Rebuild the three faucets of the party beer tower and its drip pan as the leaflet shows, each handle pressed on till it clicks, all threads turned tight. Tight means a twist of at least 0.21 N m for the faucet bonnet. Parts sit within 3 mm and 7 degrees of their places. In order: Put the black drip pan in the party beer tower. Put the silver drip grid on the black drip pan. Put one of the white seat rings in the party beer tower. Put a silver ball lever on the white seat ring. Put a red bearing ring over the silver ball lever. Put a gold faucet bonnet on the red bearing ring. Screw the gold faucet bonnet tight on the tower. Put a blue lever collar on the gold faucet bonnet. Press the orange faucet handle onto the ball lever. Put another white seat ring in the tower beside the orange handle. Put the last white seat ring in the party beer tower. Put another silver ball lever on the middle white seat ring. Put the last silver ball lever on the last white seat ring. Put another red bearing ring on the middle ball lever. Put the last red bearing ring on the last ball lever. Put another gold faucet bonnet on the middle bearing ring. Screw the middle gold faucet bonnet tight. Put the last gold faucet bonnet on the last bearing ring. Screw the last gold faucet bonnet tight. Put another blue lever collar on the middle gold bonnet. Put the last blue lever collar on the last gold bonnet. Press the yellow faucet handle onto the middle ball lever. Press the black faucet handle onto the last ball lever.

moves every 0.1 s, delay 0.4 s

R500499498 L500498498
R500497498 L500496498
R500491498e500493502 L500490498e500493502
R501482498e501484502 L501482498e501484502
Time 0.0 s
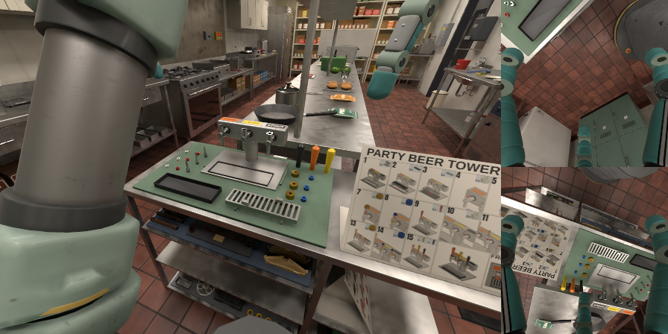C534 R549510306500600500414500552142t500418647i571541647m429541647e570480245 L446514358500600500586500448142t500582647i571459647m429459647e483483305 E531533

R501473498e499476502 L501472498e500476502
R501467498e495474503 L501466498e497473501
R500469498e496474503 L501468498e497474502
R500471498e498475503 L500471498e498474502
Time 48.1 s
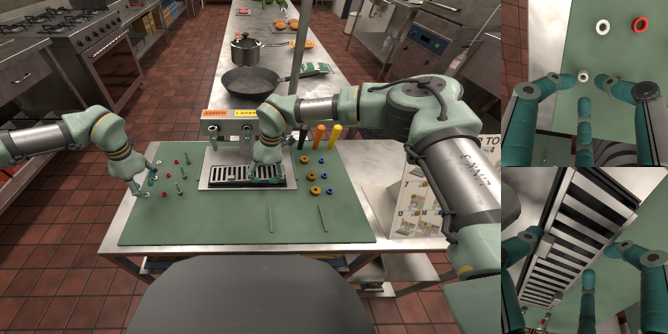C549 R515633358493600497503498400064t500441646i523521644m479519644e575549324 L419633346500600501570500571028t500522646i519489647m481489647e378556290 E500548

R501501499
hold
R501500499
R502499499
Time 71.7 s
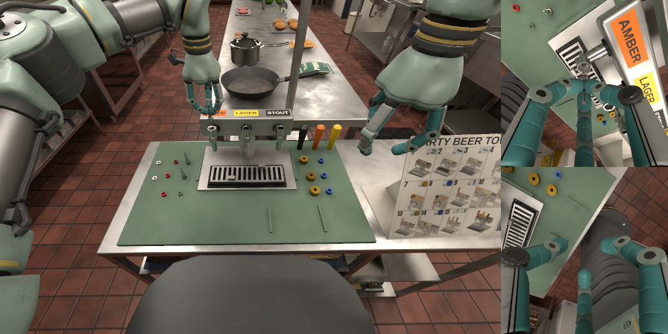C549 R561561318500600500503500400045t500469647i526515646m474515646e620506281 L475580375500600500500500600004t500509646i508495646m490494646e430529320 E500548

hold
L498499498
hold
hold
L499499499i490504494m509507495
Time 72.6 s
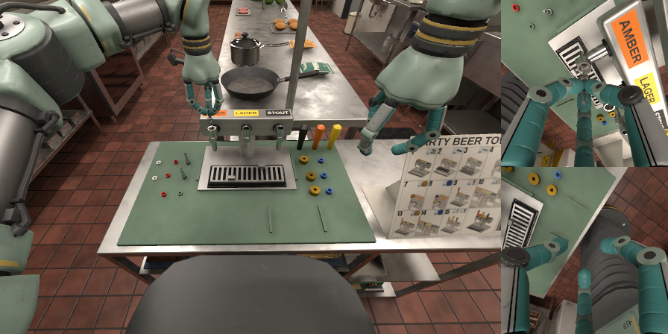C549 R561561318500600500503500400045t500469647i526515646m474515646e620506281 L474581375500600500500500600004t500509646i508495646m490494646e430529320 E500548

L498510499
L498514499
L498517499
L499517499
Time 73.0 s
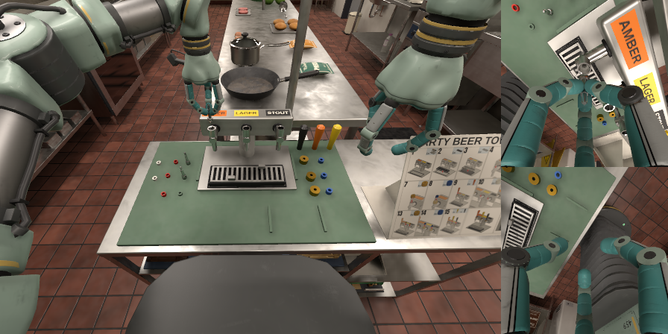C549 R561561318500600500503500400045t500469647i526515646m474515646e620506281 L474581375500600500500500600004t500509646i508495646m490495646e430529320 E500548

L499515499
L500513498
L499509498
L499506498
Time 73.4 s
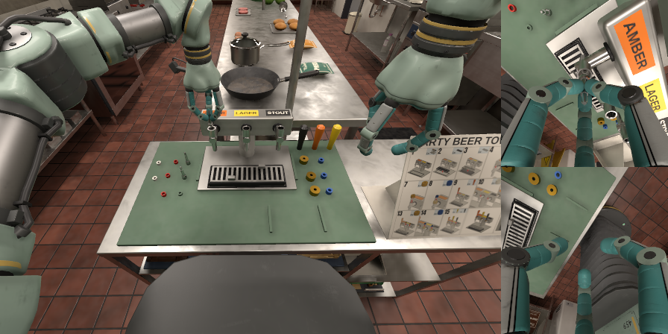C549 R561561318500600500503500400045t500469647i526515646m474515646e620506281 L474586375500600500499500600004t500509646i508495646m490495646e429532320 E500548

hold
hold
hold
L499499499500501500500t500494497i493504496m508504496
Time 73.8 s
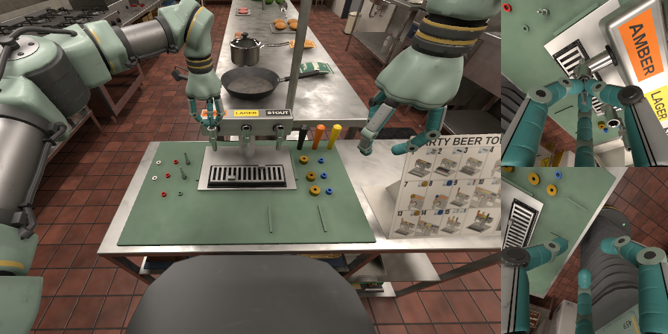C549 R561561318500600500503500400045t500469647i526515646m474515646e620506281 L474591375500600500500500600004t500509646i508495646m490495646e428535321 E500548

L499499499500502500500t500498499i498501499m503502499
L499499498500503500500t500501500i501500500m499500500
Lt500502500i502499500m498499500
L499500498500503500500t500503500i502498500m497498500
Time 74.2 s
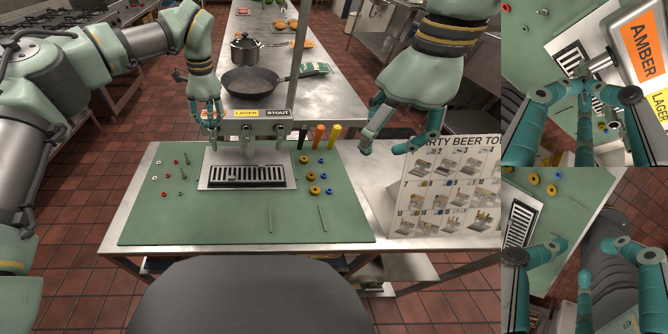C549 R561561318500600500503500400045t500469647i526515646m474515646e620506281 L474591375500600500500500600004t500509646i508495646m490495646e428536321 E500548

L499498499t500504500i503498500m496498500
L500490499500502500500t500511500i508495500m492495500
L498479498t500509500i508496500m494496500
L490467492
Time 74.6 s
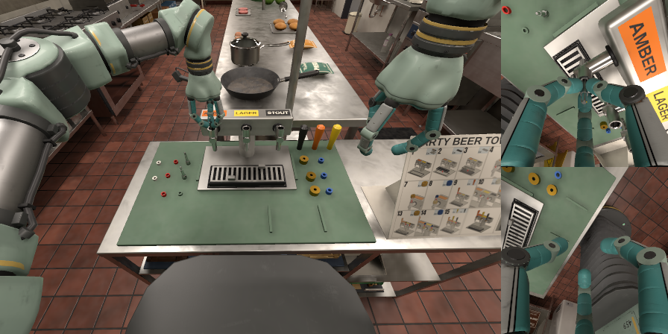C549 R561561318500600500503500400045t500469647i526515646m474515646e620506281 L474591375500600500502500600008t500511646i510494646m488494646e428535321 E500548

L480463485500499500500
L466479476t500501500
L455503470500499500500
L450526468500499500500
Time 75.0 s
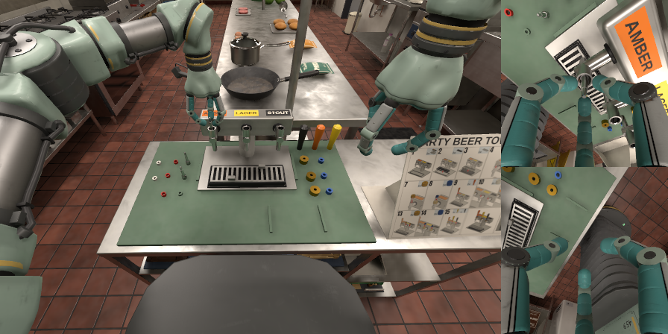C549 R561561318500600500503500400045t500469647i526515646m474515646e620506281 L474588375500600500504500600024t500521646i517490646m482490646e428534321 E500548

L452538469
L456545471500499500500e451535481
L460549472500500500500e457536481
L463552474499504500500
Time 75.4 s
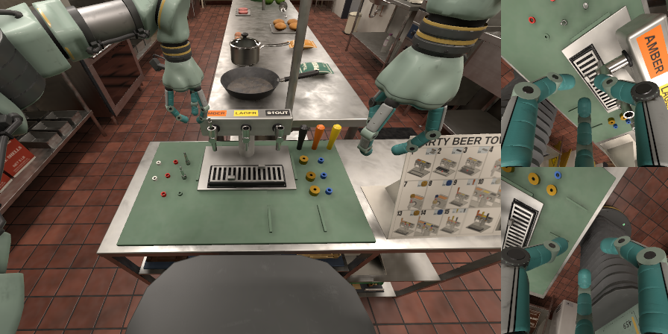C549 R561561318500600500503500400045t500469647i526515646m474515646e620506281 L462583367499600500503500600028t500522646i519489646m481489646e417529316 E500548

L465553475499509500500
L466555477500513500500
L468556478500514500500
L472555481500513500500
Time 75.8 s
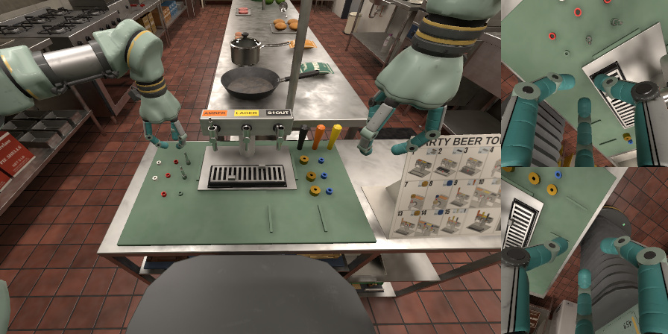C549 R561561318500600500503500400045t500469647i526515646m474515646e620506281 L448598358500600501503499600028t500522646i519489646m481489646e399539309 E500548

L477552484500511500500
L486541489500507500500
L493529494
L499514498
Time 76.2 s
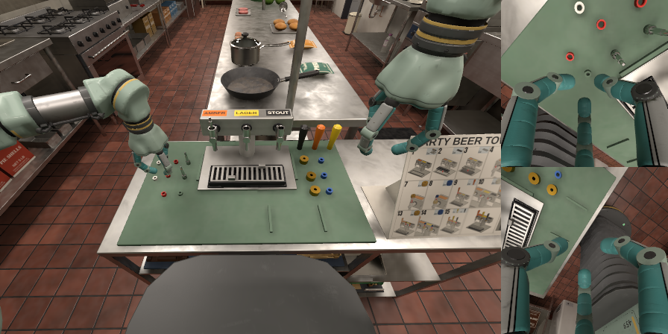C549 R561561318500600500503500400045t500469647i526515646m474515646e620506281 L436618350500600500517500599028t500522646i519489646m481489646e388550301 E500548

hold
hold
hold
hold
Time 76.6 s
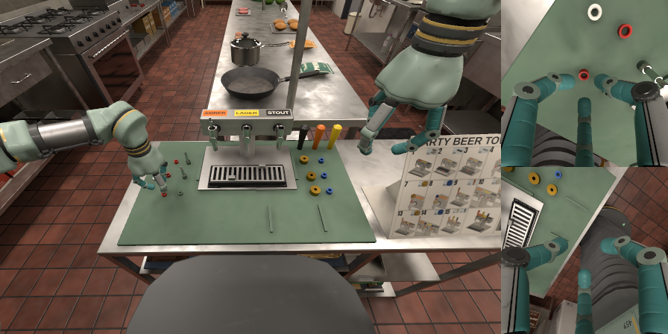C549 R561561319500600500503500400045t500469647i526515646m474515646e621506281 L431632347500600500525500597028t500522646i519489646m481489646e384558297 E500548

hold
hold
L501498499
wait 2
L501504498
L501510497
L500518496
L500521497
L500518498
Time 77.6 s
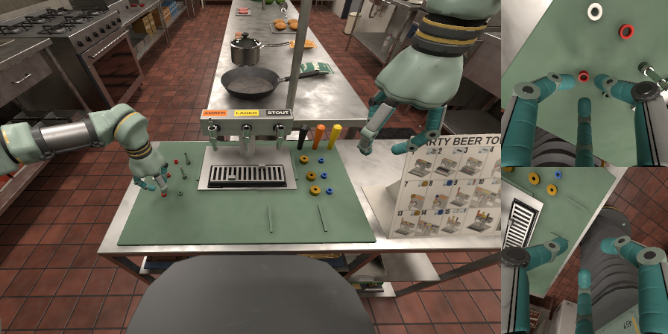C549 R561561319500600500503500400045t500469647i526515646m474515646e620506281 L431632347500600500525500597028t500522646i519489646m481489646e384559297 E500548

L500513499
hold
L500502499
hold
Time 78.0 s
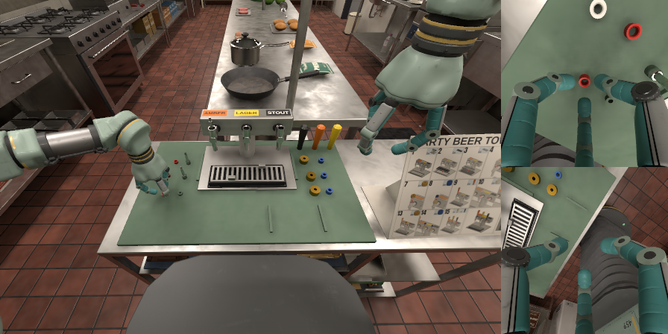C549 R561561319500600500503500400045t500469647i526515646m474515646e620506281 L431638346500600500525500597028t500522646i519489646m481489646e384561297 E500548

hold
L500500499500499500500t500496500i497502500m503502500
L500500499500498500500
Lt500495500i496502500
L500500498500497500500t500495500i496502500m504502500
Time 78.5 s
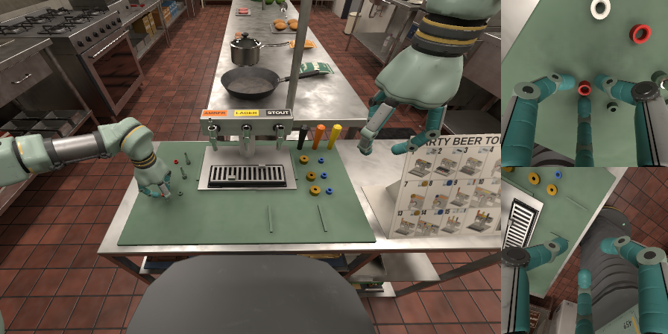C549 R561561319500600500503500400045t500469647i526515646m474515646e620506281 L431641346500600500525500597028t500522646i519489646m481489646e384563297 E500548

L500500498500497500500t500495500i496502500m504502500
L500500498499497500500
L499500498499497500500t500496499i497502499m503502499
L499499498499497500500t500493497i493504497m507504497
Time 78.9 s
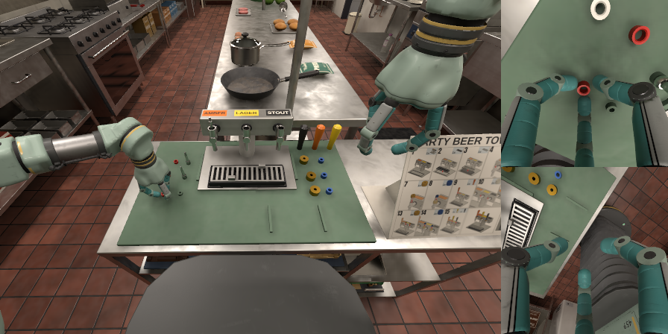C549 R561561319500600500503500400045t500469647i526515646m474515646e620506281 L432641347500600501523500597021t500519647i516491646m484490646e384563297 E500548

L499491498t500492496i492505496m508505496
L501480499t500493497
L506462503
L511450506500501500500
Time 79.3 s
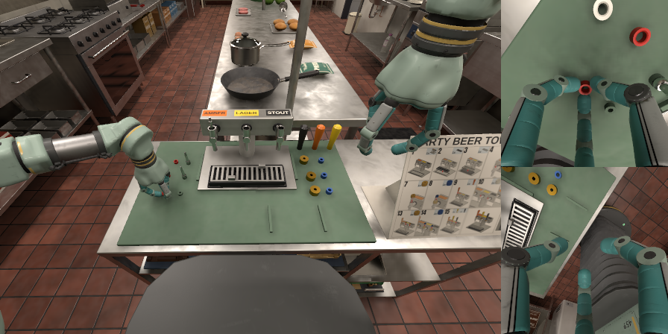C549 R561561319500600500503500400045t500469647i526515646m474515646e620506281 L432641347500600500520500598014t500516647i512493646m487492646e384564297 E500548

L518442510
L522440513500502500500
L526441515
L527442517
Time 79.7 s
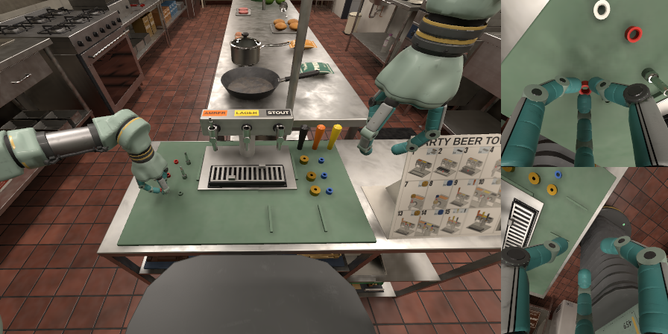C549 R561561319500600500503500400045t500469647i526515646m474515646e621506281 L432634347500600500518500598011t500514646i511493646m488493646e384561297 E500548

L528444517
L529445518500499501500
L531446519500496501500
L533447520500493500500
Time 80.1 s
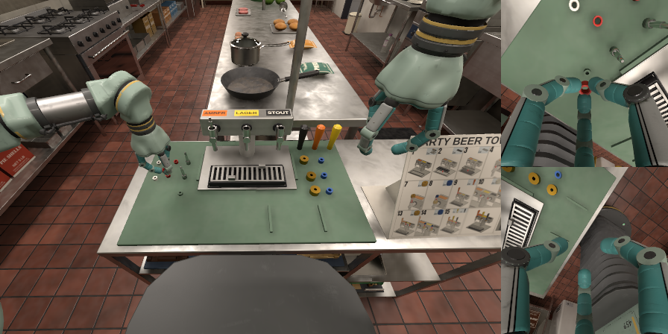C549 R561561319500600500503500400045t500469647i526515646m474515646e620506281 L440614352500600500520500598011t500514646i511493646m488493646e388551302 E500548

L535449521500491500500
L537452523500490500500
L540457525500490500500
L543464526500490500500
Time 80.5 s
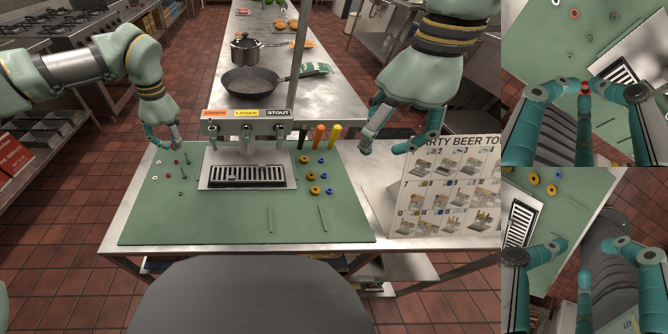C549 R561561318500600500503500400045t500469647i526515646m474515646e620506281 L450595359500600500518500598011t500514646i511493646m488493646e398539308 E500548

L542480526501492500500
L538497523501494500500
L524511515501496500500
L511515506
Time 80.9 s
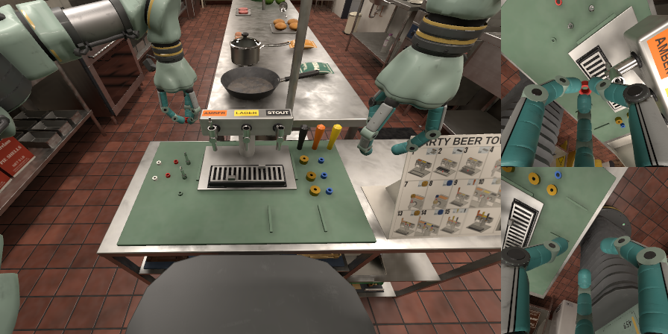C549 R561561318500600500503500400045t500469647i526515646m474515646e620506281 L463579367500600499506501600011t500514646i511493646m488493646e413529314 E500548

L501511501
hold
hold
hold
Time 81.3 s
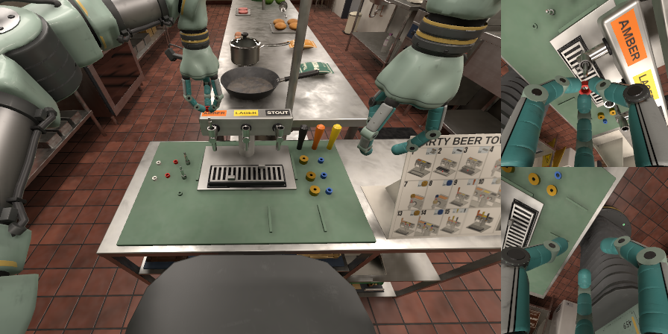C549 R561561318500600500503500400045t500469647i526515646m474515646e620506281 L474579375499600499499501600011t500514646i511493646m488493646e430527319 E500548

hold
hold
hold
L498500498
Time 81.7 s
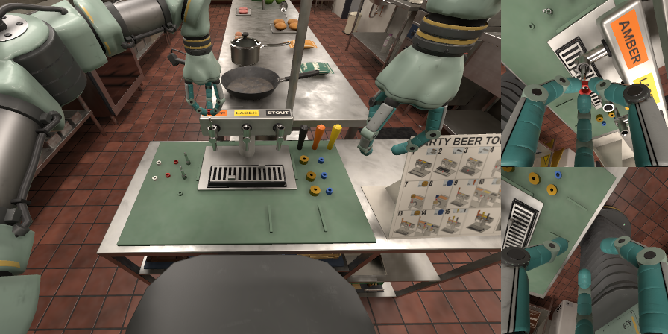C549 R561561318500600500503500400045t500469647i526515646m474515646e620506281 L475581375500600500499500600011t500514646i511493646m488493646e431529320 E500548

hold
L498500498
hold
hold
L498502498
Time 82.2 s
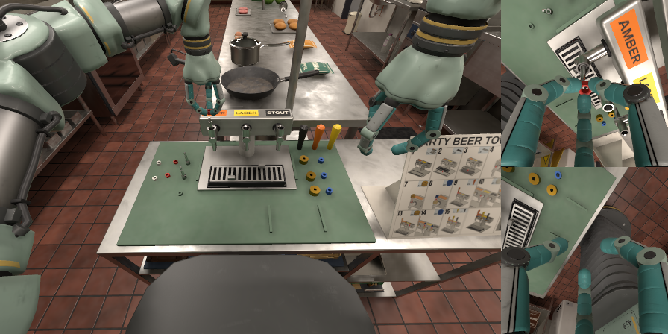C549 R561561318500600500503500400045t500469647i526515646m474515646e620506281 L475581375500600500499500600011t500514646i511493646m488493646e430529320 E500548

L498506498
L498512497
L499517498
L499519498t500495498i493503496m507503496
L499519498
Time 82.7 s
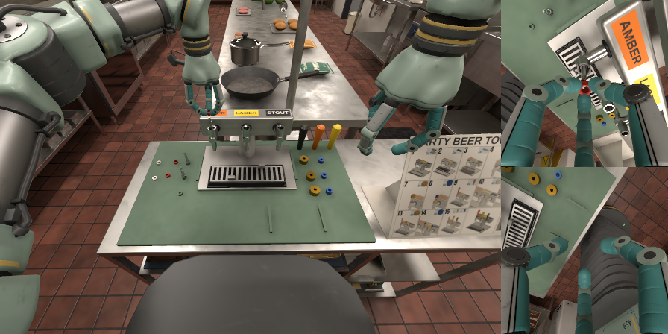C549 R561561318500600500503500400045t500469647i526515646m474515646e620506281 L474581375500600500499500600011t500514646i511493646m488493646e430529320 E500548

L499518498
L499516499
L499512499
L499508499
